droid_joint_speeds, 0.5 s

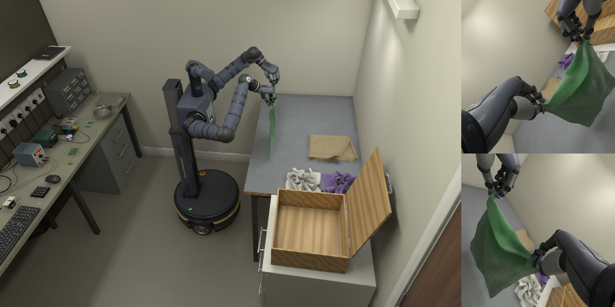R joints 114 37 -64 102 82 -90 36, 514 -101 417, 24 0 -97, 85 47 21, 1, tips 15 37 125, 22 52 126, 8 55 127, -13 47 121, -27 49 110. L joints 118 39 -70 102 85 -86 36, 514 107 417, 24 0 -97, -86 47 -22, 0, tips 15 -42 124, 23 -56 126, 3 -52 127, -13 -47 122, -28 -49 110. Torso joints 591. Base. Camera 672 -1756 1517, -18 72 -67, 98 19 -7

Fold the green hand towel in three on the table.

[0.02, 0.07, 0.04, 0.20, 0.08, -0.11, 0.21, 1.00, 0.000, 0.000, 0.000, 0.000, 0.000, 0.000, 0.000, 0.000, 0.000, 0.000, 0.000, 0.000, 0.000, 0.000, 0.000, 0.02, 0.08, 0.04, 0.20, 0.08, -0.11, 0.19, 1.00, 0.000, 0.000, 0.000, 0.000, 0.000, 0.000, 0.000, 0.000, 0.000, 0.000, 0.000, 0.000, 0.000, 0.000, 0.000, 0.000, 0.000, 0.000, 0.000]
